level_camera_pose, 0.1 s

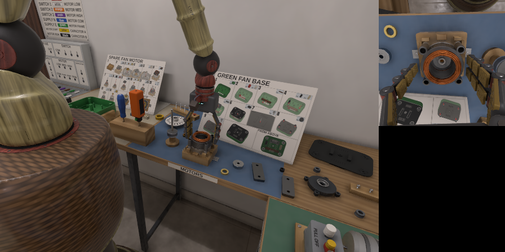R 59 400 644, 1 100 5, -91 -1 42, 96. Base. Camera 484, 1 48 88, 100 -3 0
R515600411501600505409499542096 B500500500

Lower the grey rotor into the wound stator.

R515597411501600505409499542056
